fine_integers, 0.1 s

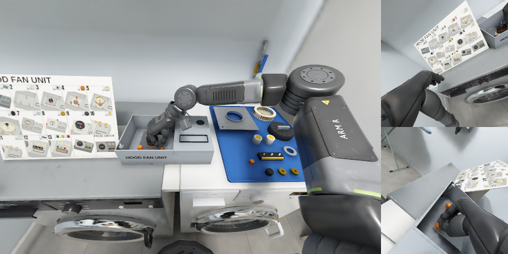R 482 -44 54, 0 1 -100, 18 98 1, 0, tips 15 42 124, 24 51 126, 7 51 125, -10 40 63, -21 39 57. L 331 422 204, 0 0 -100, -100 9 0, 96, tips 15 12 123, 21 -106 124, 4 -106 125, -13 -107 122, -28 -104 102. Base. Head -20 35. Camera 142 -29 445, 69 -28 -67, -34 -94 5
48216,-4405,5395,2880,31251,93,0,1537,4221,12441,2373,5073,12559,661,5096,12531,-957,3992,6282,-2076,3895,5664,33126,42181,20412,21172,-23203,19,9600,1506,1200,12308,2108,-10565,12424,399,-10618,12530,-1252,-10691,12154,-2813,-10437,10222,0,0,0,-3503,6103

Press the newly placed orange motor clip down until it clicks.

48125,-4512,4395,2878,31263,70,0,1581,4850,12240,2272,4709,12411,598,4802,12409,-961,4061,6072,-2032,3940,5563,33051,42181,20426,21175,-23207,16,9600,1506,1200,12308,2108,-10564,12424,399,-10618,12530,-1252,-10691,12154,-2813,-10437,10222,-14,-7,2,-3498,6103
